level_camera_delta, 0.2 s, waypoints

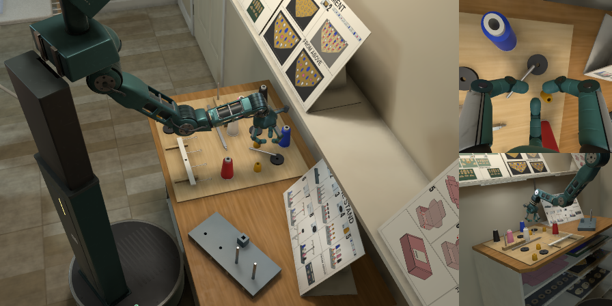R 211 1336 1289, 25 96 -14, -21 -9 -97, 26, tips 0 -22 136, 19 11 137, -18 10 136. Base. Camera 1440, 3 74 67, 100 -4 0

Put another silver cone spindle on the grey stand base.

R488508508510514510501t500500500i500500499m500500500 B500500500
